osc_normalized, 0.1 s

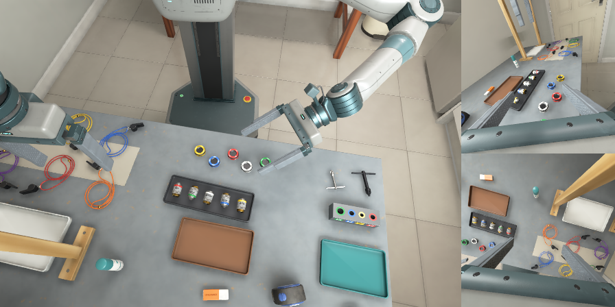R 704 -147 251, 0 0 -100, 0 -100 0, 128. L 574 220 93, 39 -82 -41, -92 -36 -16, 128. Camera 886 187 703, -44 -4 -90, -7 100 -1

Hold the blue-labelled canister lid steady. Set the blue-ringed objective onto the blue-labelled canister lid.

[0.000, 0.000, 0.000, 0.000, 0.000, 0.000, -1.00, -0.006, -0.089, 0.017, -0.038, 0.028, -0.005, -1.00]
